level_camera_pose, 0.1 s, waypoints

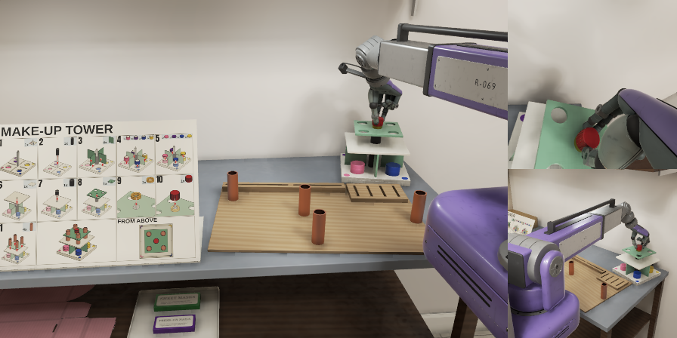R 356 368 1228, -1 100 1, 64 0 76, 20, tips 9 29 121, 25 62 122, 7 65 123, -8 28 67, -17 30 58. Base. Camera 538, 0 39 92, 100 1 0
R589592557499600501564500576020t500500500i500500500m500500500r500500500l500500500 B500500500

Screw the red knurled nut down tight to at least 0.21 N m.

R589592557500600500579500562005t514531486i497485495m499483493r500500497l500501499
